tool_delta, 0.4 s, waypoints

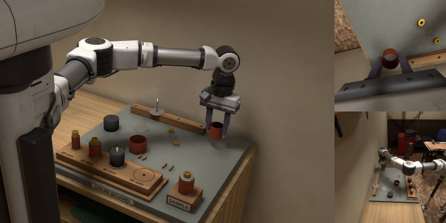R 190 567 1004, 0 100 0, -88 0 47, 42. Base. Camera 1455, 3 46 89, 100 -7 0

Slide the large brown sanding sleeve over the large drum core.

R535522457500500500499 B500500500
